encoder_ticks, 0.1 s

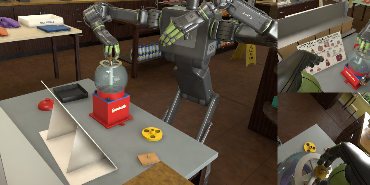R joints 100 59 -94 100 125 -71 -56, 437 -200 338, 0 0 -100, -4 100 0, 27, tips 15 25 124, 27 67 126, 7 67 126, -10 43 56, -22 42 51. L joints 100 60 -69 113 109 -69 43, 416 127 489, -22 -46 -86, -90 43 0, 96, tips 15 12 123, 21 -106 124, 4 -106 125, -13 -107 122, -28 -104 102. Torso joints 424. Base. Camera 1319 616 722, -73 -53 -43, -60 80 5
3183,2718,982,3181,3476,1242,1415,27,15,25,124,27,67,126,7,67,126,-10,43,56,-22,42,51,3189,2730,1263,3331,3286,1267,2536,96,15,12,123,21,-106,124,4,-106,125,-13,-107,122,-28,-104,102,424,0,0,2048

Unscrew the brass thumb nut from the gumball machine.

3224,2785,945,3302,3340,1376,1727,34,15,22,124,26,71,125,7,72,126,-10,41,61,-21,40,54,3188,2732,1263,3334,3285,1268,2537,96,15,12,123,21,-106,124,4,-106,125,-13,-107,122,-28,-104,102,426,0,0,2048
